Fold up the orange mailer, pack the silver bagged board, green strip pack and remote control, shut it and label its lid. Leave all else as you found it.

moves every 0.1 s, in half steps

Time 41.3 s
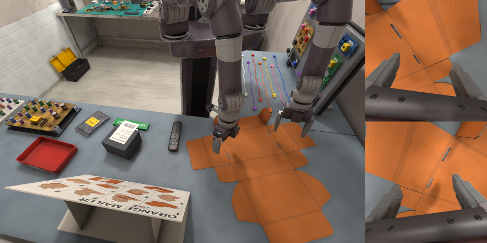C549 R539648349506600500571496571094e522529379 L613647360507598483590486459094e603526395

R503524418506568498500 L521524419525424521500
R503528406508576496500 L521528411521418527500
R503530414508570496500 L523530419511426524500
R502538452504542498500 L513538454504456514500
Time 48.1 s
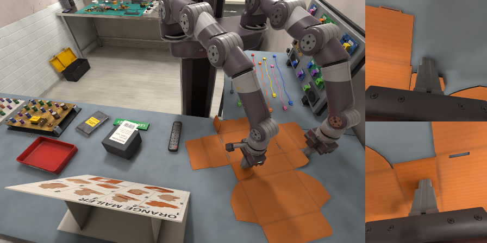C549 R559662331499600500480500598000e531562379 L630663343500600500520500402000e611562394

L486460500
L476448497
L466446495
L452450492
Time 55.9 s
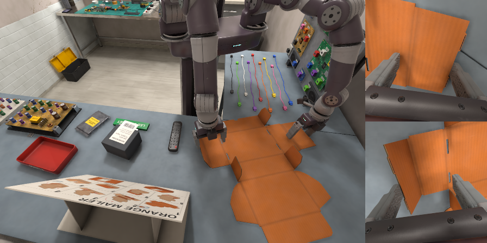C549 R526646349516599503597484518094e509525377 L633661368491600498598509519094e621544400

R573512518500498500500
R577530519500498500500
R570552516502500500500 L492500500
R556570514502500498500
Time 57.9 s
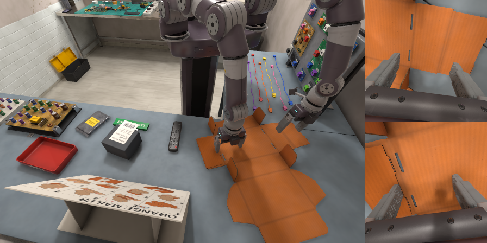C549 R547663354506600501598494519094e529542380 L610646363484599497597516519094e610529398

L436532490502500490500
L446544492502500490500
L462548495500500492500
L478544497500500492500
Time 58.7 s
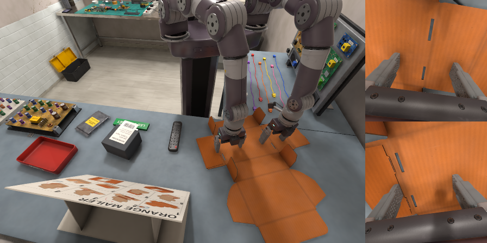C549 R547662354506600502598494519094e529542380 L599661361493600499598507519094e598541392

R492466500500500500500 L506464502500500498500
R486448500498500502500 L514448504500500496500
R474442497498500504500 L524442507500500494500
R464444495500500508500 L534444509502500492500
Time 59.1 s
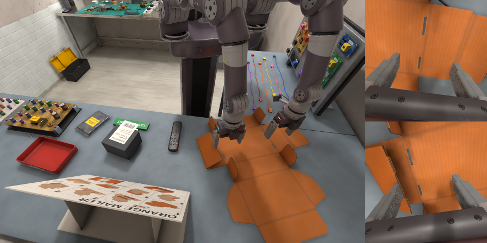C549 R543652353504600501598496519094e527532381 L603650362496600499598504519094e598532394

R460448493500500508500 L536448509502500492500
R462452493498500506500 L536452507502500494500
R472466497 L526466507
R488484500500500502500 L510484504
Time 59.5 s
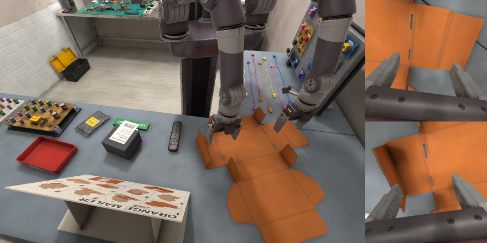C549 R536643352501600500598499519094e523523381 L609642363500600500598500519094e601524397

hold
hold
hold
hold
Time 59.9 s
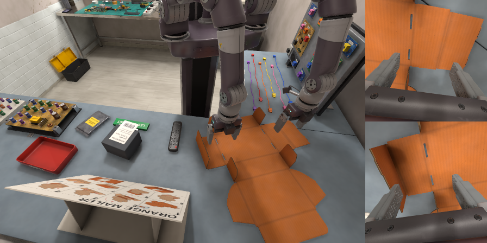C549 R537643352500600500598500519094e523523381 L609642363500600500598500519094e601524397

R506508504500470500500 L520508509502528500460
R512520506500440500500 L542516513502556500460
R516524507500430500500 L552518516502566502460
R516522505498430500500 L552518516504566502460
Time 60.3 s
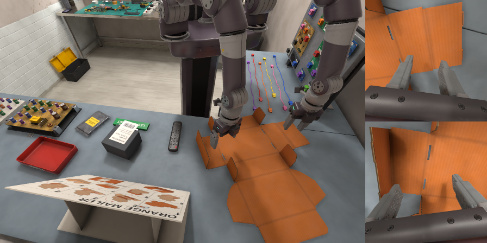C549 R539647353500600500582500558094e524527381 L618645366499600502598501480034e607527397

R514522506498430500500 L549518518504566502460
R514522506500428500500 L549516518502568502481
R514522506500430502500 L549518518502568502500
R514522504498430500500 L550518516504566504500
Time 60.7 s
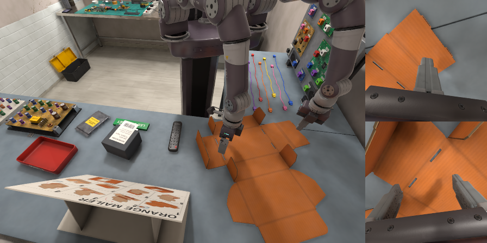C549 R543653354500600500540500592094e527531381 L630650369499600505575504434000e614532399

R514524506500430500500 L550518516502566504500
R514522506500432500500 L550518516502568504500
R514522506500430500500 L550516516502568506500
R512524504498434500500 L544518515502562506500
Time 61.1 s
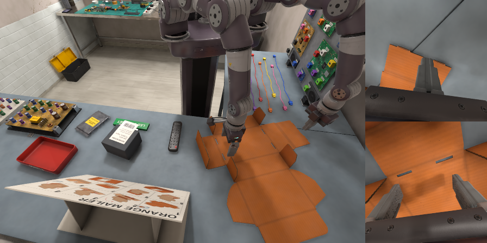C549 R546658355500600501488499599094e530537381 L641654372498600508534508406000e622538401

R508528504498460500500 L524534511500538504500
R502532504 L504546504500514500500
R498526502 L492536500
R496516500 L488520498
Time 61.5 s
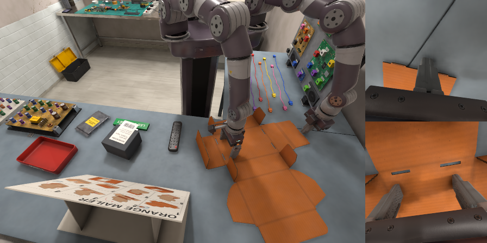C549 R547664355500600500477500597094e531543381 L642662373498600509523509403000e624546401

R496508500 L486508498
L486498498
L482480499
L480462497
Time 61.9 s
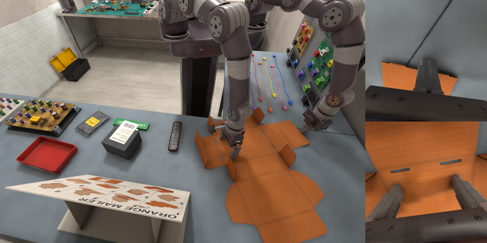C549 R547664355500600501477499597094e531544381 L640660372499600508523508403000e623546400

L472448495
L466444493
L456450493496500500500
L446460488494500500500
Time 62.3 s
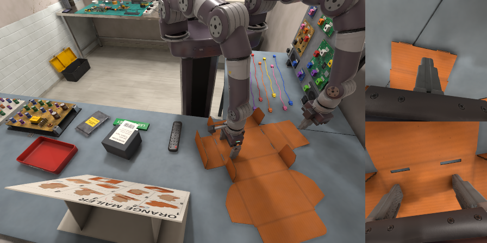C549 R547664355500600501477499597094e531544381 L632650371499600506523506403000e618534400

L439472482490500498500
L433486476488500498500
L433504478
L437520482
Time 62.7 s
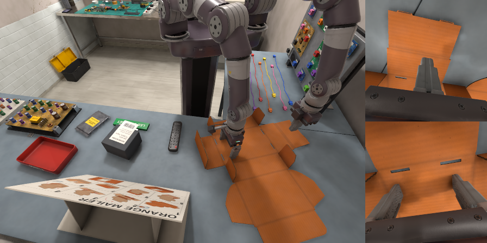C549 R547664355500600501477499597094e531544381 L618649366500600500523500403000e608530398

L448534488
L458544493
L470544495
L482538497498500500500
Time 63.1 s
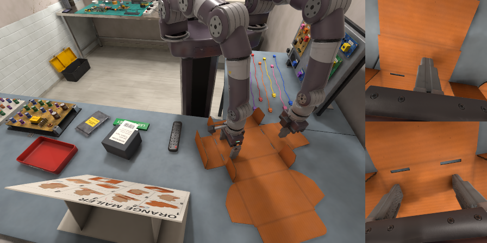C549 R547664355500600501477499597094e531543381 L610658364500600501523500403000e603537394

L490532500
L494526500
L498516500
L500502502
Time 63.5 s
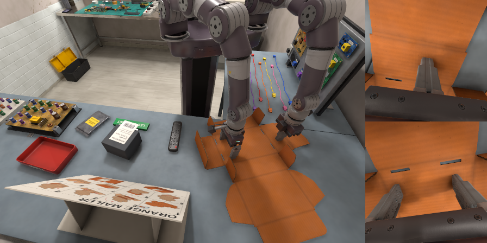C549 R547664355500600501477499597094e531544381 L609663364500600500523500403000e602543393

L500488502
R498504502 L502476502
R498496502 L508458502
R498484502 L518444505
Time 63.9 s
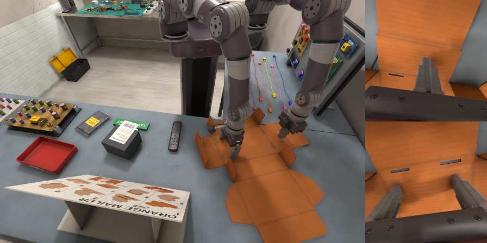C549 R546664355500600500477500597094e531543381 L611656364500600500523500403000e602538394

R500462502 L528438509
R500442504 L534440511
R498428504 L536446511
R498428502 L532454509
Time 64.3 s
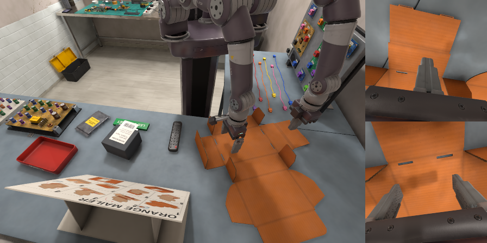C549 R547651355500600499477501597094e530533383 L618644366500600500523500403000e607527398

R498454500 L518472505
R498484500 L504492502
R498498500
hold
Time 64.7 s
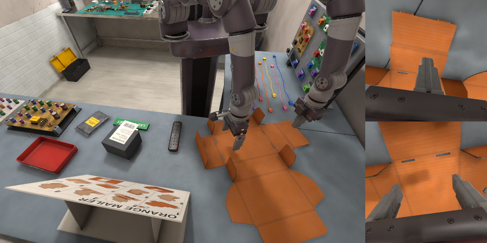C549 R547647355500600500477500597094e530528384 L620642366500600500523500403000e608524399

L500500502500494500540
R498508502 L506506506500466502540
R496516502 L510514508500434504540
R496520500 L512518508500420504540
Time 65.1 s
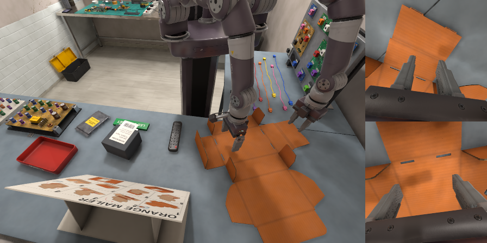C549 R546650355500600500477500597094e530529383 L621644367498600500554501416055e610526399

R496522500 L514520508502418504540
R496522500 L514520508502418504524
R496520502 L514518508502418504500
R498520500 L514518508504418504500
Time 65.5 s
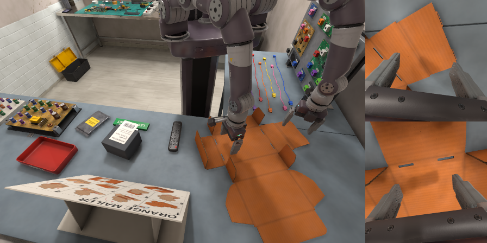C549 R546655354500600500477500597094e530534382 L625649369494600499593505464094e614530400

R498520500 L512518508504418504500
R496520500 L512518510504420504500
R496522502 L512520508504424504500
R498526500 L506534506504454502500
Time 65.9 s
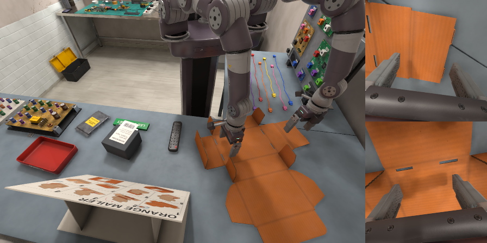C549 R546660354500600500477500597094e530538381 L628654370492600498598509520094e618534400

R498530500 L502544504
R498528500 L498540500
R498522502 L496526500
R498510502 L494514502498500500500
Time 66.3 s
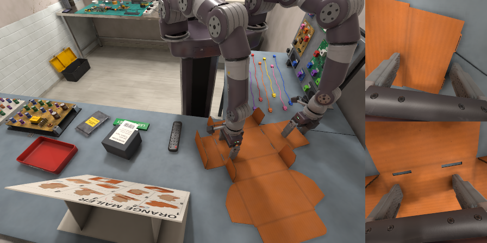C549 R545664354500600500477499597094e530543381 L628662370491600498597509523094e619542399

L494508500
L490504498
L484504497
L478502495
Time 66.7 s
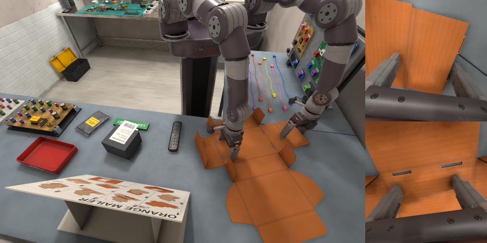C549 R545664354499600500477499597094e530544380 L626662370493600498597507523094e617543399

L474502495
L480500497500502506500
L484496499500502512500
L486490500497500516500
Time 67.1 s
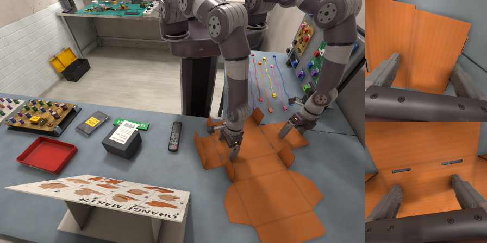C549 R545664354499600501477499597094e530544380 L624662369489599497597511522094e617543399

L488488500497500518500
L490484502497500518500
L490480500495500520500
L490476500495500518500
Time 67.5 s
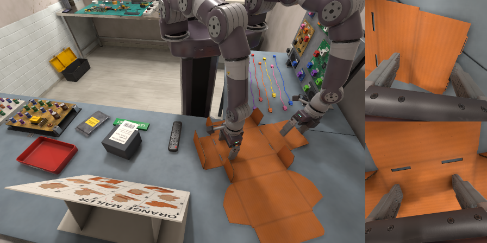C549 R545664354499600501477499597094e530544380 L623658369477597495595523522094e620542401

L490476500498498512500
L488478500498498508500
L486478500500500504500
L482478499
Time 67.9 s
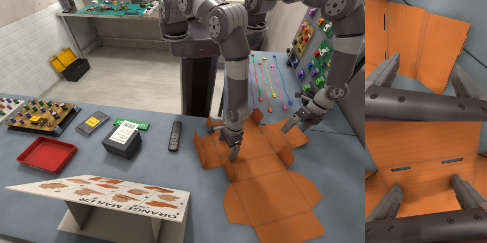C549 R545664354499600500477499597094e530544380 L622654369474596494594526522094e621538402

L482478499
L486486500
hold
hold
hold
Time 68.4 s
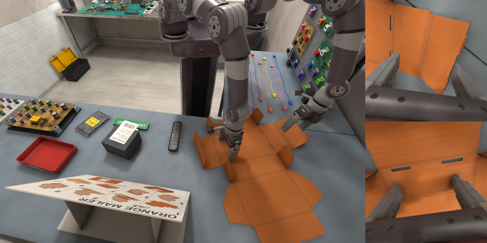C549 R545664354499600500477499597094e530544380 L621651369474596494594526522094e620535402

R500514504 L486492498498500506500
R500518502 L480486495498502510500
L474480495498502514500
L470478493498500514500
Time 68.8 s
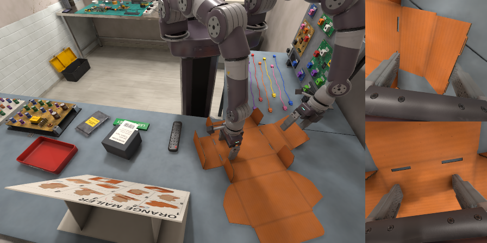C549 R545664354499600500477499597094e530544380 L618648368470595493593531521094e620534402

L464480493500500504500
L456482491502500494500
L446488488502500486500
L438496486505500480500
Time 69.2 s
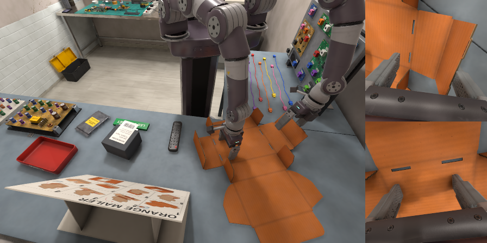C549 R545664354499600500477499597094e530544380 L609645366473596494594528521094e612529400

L434512486505500478500
L432526486505500480500
L440540486505500484500
L452550488502500488500
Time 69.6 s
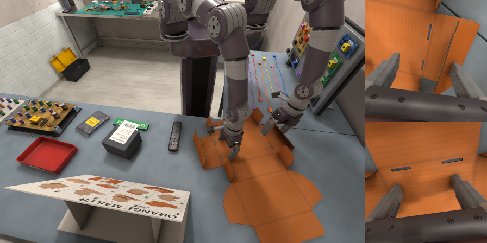C549 R545664354499600500477499597094e530544380 L596650363488599498597512522094e598531394

L468548493500500492500
L480542495500502494500
L488536498500502496500
L494530500
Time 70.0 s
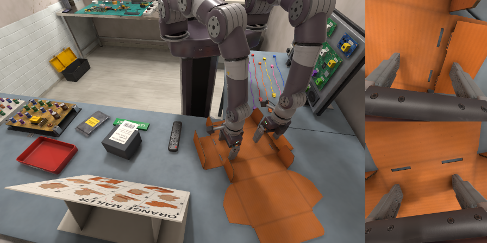C549 R545664354499600500477499597094e530544380 L591660362494600498597507522094e592540392

L498516500
L500504500
L500494500
R500516504 L502482500
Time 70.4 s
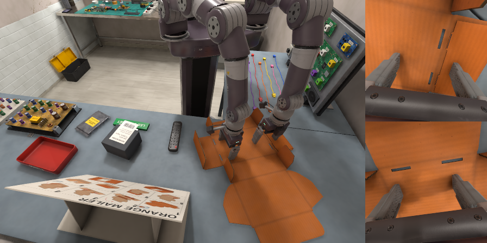C549 R545664354500600500477499597094e530544380 L591661362494600498597506522094e591540391

R500502504 L508462502502500500500
R500486504 L516446503502500498500
R500460504 L526440507502500494500
R498436502 L536442511500500492500
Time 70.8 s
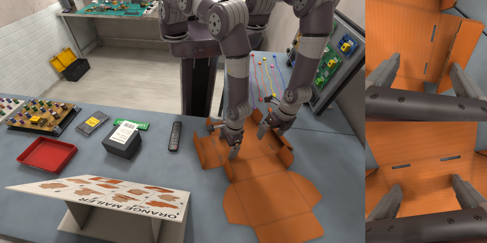C549 R545661354500600500477500597094e530540381 L594651362496600499597504522094e593531393

R498426504 L538446511500500494500
R498426502 L532454509502500494500
R500452500 L520472507
R500484500502500500500
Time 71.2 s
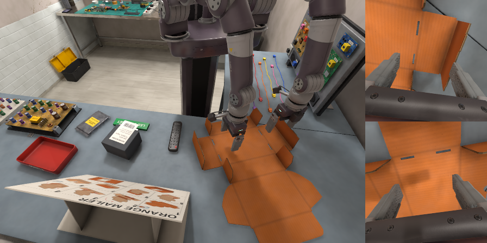C549 R545647354500600499477501597094e529527383 L601642364500600500598500522094e596523396

hold
hold
hold
hold
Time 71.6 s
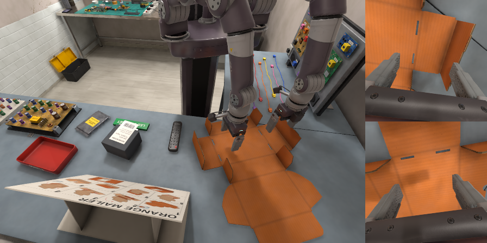C549 R545647354500600500477500597094e529528383 L601642364500600500598500522094e596523396

R464482515 L451500478500546500500
R431468530 L403504455500592502500
R418474547 L384514442500608500500
R424490564 L388524438500606500500
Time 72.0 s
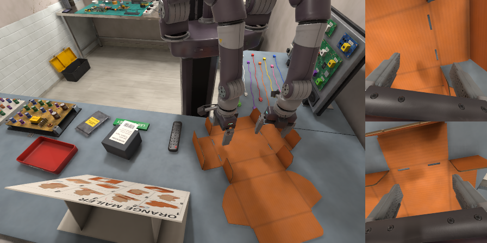C549 R534642360500600500477500597094e522520384 L585643356501600501595500469094e584528393

R436500572 L394536437498606502500
R450506574 L402546439498602504500
R476522573 L404556439500600504500
R502538564 L412560443498590502500
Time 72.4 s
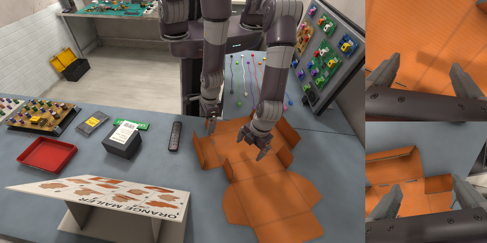C549 R524644375500600500477500597094e519517386 L563653342501600501547501411094e571547390

R513548542 L445556466498556502500
R509546518 L482544489498520502500
R506530502 L498534498
R504512492 L500526502
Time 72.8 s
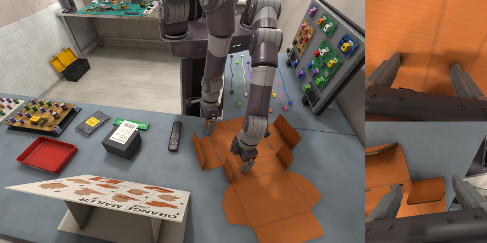C549 R525653381500600500477500597094e523526385 L556662337500600500522500403093e567563391

R505502484 L500522506
R505498478
R505490478
R503482480
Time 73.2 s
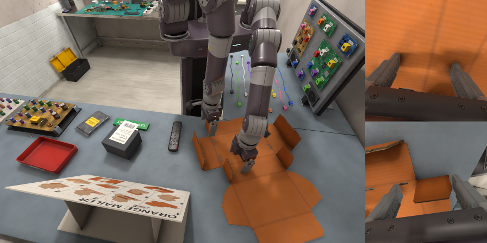C549 R526653377500600500477500597094e523526384 L556662337500600499522499403093e567564391

R505476476
R507472468
R509472456
R509478456 L502520508
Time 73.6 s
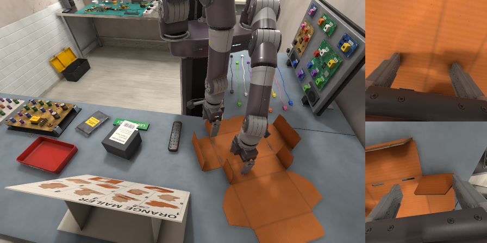C549 R527648372500600501477498597094e521522385 L555662337500600499523499403094e567565391

R502504498e491508526 L504510508e500514504
R497532544 L512498510
R504538558 L545486517e524450489
R520534553 L583478521e545432481
